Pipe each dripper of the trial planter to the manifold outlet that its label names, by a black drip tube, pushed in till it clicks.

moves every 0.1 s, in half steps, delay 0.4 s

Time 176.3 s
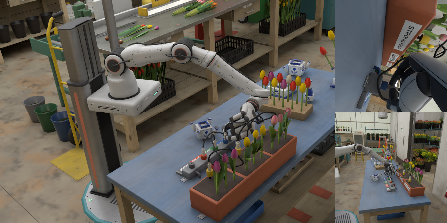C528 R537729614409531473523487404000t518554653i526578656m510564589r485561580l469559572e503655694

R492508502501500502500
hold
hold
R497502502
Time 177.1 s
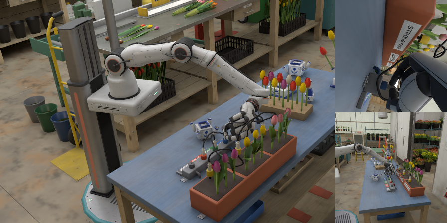C528 R537729614409531474523487404000t519553653i526578657m510564589r485561580l469559572e503654694

Rt508525486i505476484m500500501r500500501l500500501
Rt506511494i502490492m500498507r500498505l501499502
Rt505495499i499508498m499497511r500497511l501498506
Rt504489501i498514500m499499508r500498507l501498506
Rt503488502i497514501m500500504
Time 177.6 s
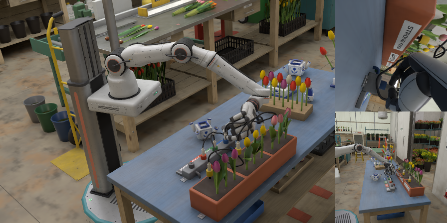C528 R537728614408530474523488404000t520553654i527577657m510564589r485561580l469559572e503654694

Ri499508501m500500503r500500503l500500502
Rt500498500i500501500m500500503l500500502
Rm500500505r500500503l500500502
R501500502t500501500r500500502l501500502
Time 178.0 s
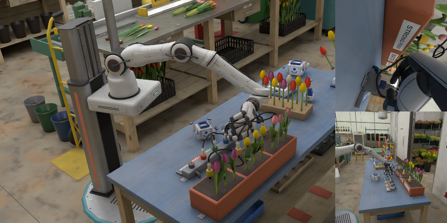C528 R537728614408530474523488404009t524545654i525588656m509562599r486558589l469557579e503654694

R509502504r500499502l501500502
R522496506
R536482509l500499502
R540462513
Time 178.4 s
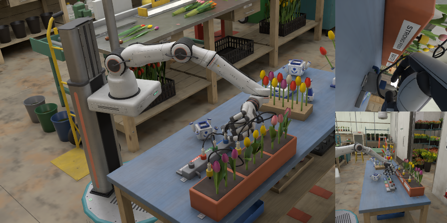C528 R537728614408530474523488404015t524541654i525592656m509561604r486558592l469557581e503654694

R539440514504502500500l501499501
R528426521510502497500
R514422529516500495500
R503432533519496496500
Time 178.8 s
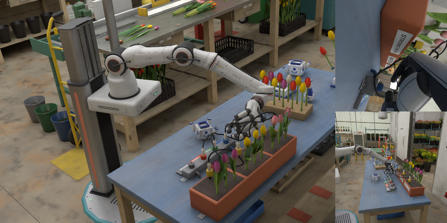C528 R543726616408530474523488403014t525541655i525592656m509561605r486557594l469556584e504659695

R496452528517490497500
R492466521513486499500
R488470519511486498500
R489472520511484498500
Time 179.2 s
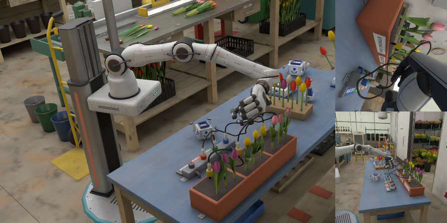C528 R549711621409534477523496403014t525542655i525592656m509561605r486557594l470556584e504655697

R487472521508482498500
R487472526507482496500
R489470532505482493500
R490468543504480491500
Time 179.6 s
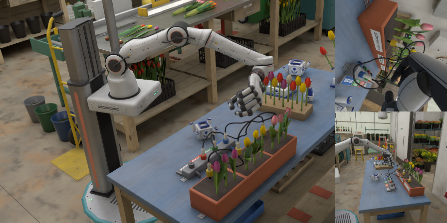C528 R548704626412537471533505406014t525542655i525592656m509561605r486557594l470556584e500636701

R491464552503480489500
R490460559501482486500
R493460564502484483500
R494466557501486486500
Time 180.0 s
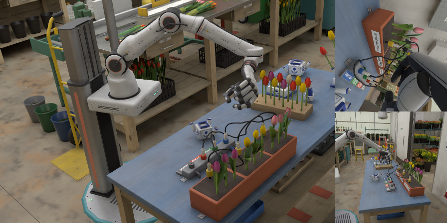C528 R546698632418542460547508412014t525542655i525592656m509561605r486557594l470556584e492620706

R494472545501490490500
R496482528500494493500
R497492511
hold
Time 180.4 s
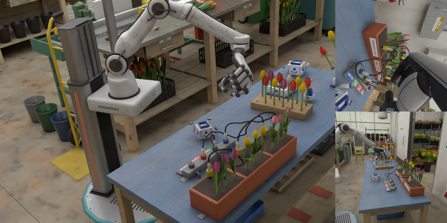C528 R546691644430550449559502420014t525542655i525592656m509561605r486557594l470556584e480605714

hold
hold
hold
R496498498
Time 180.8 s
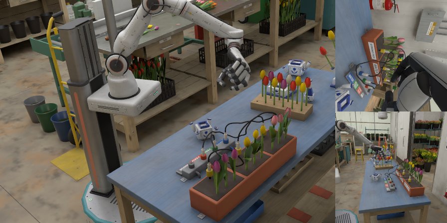C528 R546688649434553446563500422014t525542655i525592656m509561605r486557594l470556584e474600718

hold
hold
hold
hold
hold
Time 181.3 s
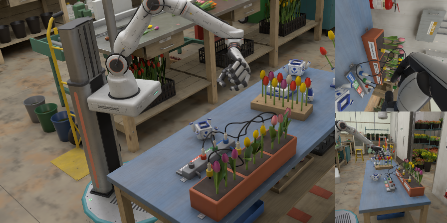C528 R545688649434553447563500422014t525542655i525592656m509561605r486557594l470556584e475600718

hold
hold
hold
hold
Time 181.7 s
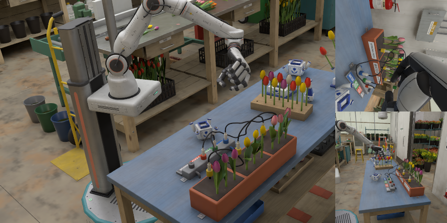C528 R545688649434553447563500422014t525542655i525592656m509561605r486557594l470556584e475600717

hold
hold
hold
hold
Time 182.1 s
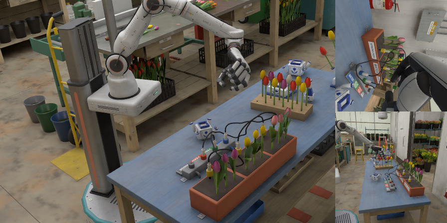C528 R545688649434553447563500422014t525542655i525592656m509561605r486557594l470556584e475600717

done
